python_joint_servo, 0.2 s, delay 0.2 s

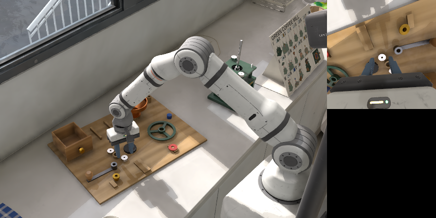R joints -18 51 92 -1 37 39, 617 183 53, 0 -1 -100, 33 94 -1, 42. Torso joints 536. Base. Camera -281 953 1233, 52 -57 -64, -73 -69 2
arm.servo_j([-0.322, 0.890, 1.605, -0.015, 0.654, 0.674])
arm.gripper.move(0.042)
torso.move(0.536)
base.move(0.000, 0.000, 0.000)

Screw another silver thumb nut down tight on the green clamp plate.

arm.servo_j([-0.321, 0.899, 1.603, -0.006, 0.645, 0.667])
